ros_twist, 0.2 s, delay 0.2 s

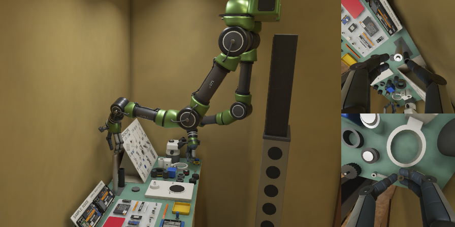R 368 -243 843, 7 0 -100, 56 -83 4, 2, tips 0 -9 143, 12 10 146, -12 9 145. L 651 202 1028, -4 2 -100, 87 -50 -5, 38, tips 0 28 146, 12 -27 147, -12 -27 147. Base. Camera -105 1579 1591, 31 -92 -23, -95 -32 3

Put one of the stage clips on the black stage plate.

right_twist: {linear: {x: 0.049, y: 0.110, z: 0.067}, angular: {x: -0.03, y: -0.47, z: 1.19}}
right_gripper: {position: 0.000}
right_thumb: {thumb_x: 0.000, thumb_y: 0.000, thumb_z: 0.000}
right_index: {index_x: 0.000, index_y: 0.000, index_z: 0.000}
right_middle: {middle_x: 0.000, middle_y: 0.000, middle_z: 0.000}
left_twist: {linear: {x: 0.003, y: 0.001, z: 0.001}, angular: {x: 0.00, y: 0.00, z: 0.00}}
left_gripper: {position: 0.038}
left_thumb: {thumb_x: 0.000, thumb_y: 0.000, thumb_z: 0.000}
left_index: {index_x: 0.000, index_y: 0.000, index_z: 0.000}
left_middle: {middle_x: 0.000, middle_y: 0.000, middle_z: 0.000}
cmd_vel: {linear: {x: 0.000, y: 0.000}, angular: {z: 0.00}}
